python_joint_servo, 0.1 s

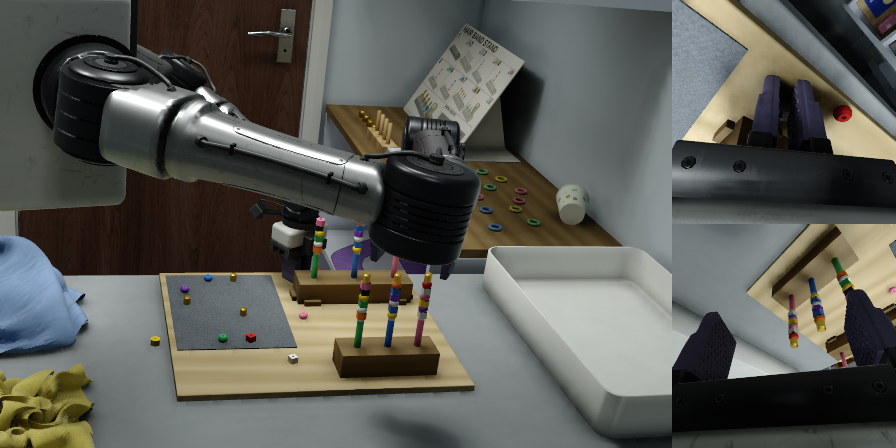R joints 84 45 -93 110 83 -84 20, 491 -199 246, 0 0 -100, -70 71 0, 94. L joints 58 38 -91 91 63 -71 -12, 488 200 25, 0 0 -100, 94 34 0, 12. Torso joints 409. Base. Camera -179 -1295 831, 41 82 -39, 91 -40 11
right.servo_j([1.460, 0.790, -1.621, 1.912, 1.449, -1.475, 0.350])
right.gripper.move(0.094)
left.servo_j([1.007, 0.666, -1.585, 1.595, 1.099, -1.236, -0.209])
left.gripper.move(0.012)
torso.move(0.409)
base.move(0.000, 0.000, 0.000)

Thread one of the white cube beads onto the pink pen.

right.servo_j([1.460, 0.789, -1.621, 1.911, 1.448, -1.475, 0.350])
left.servo_j([1.019, 0.675, -1.575, 1.616, 1.108, -1.257, -0.188])
left.gripper.move(0.008)
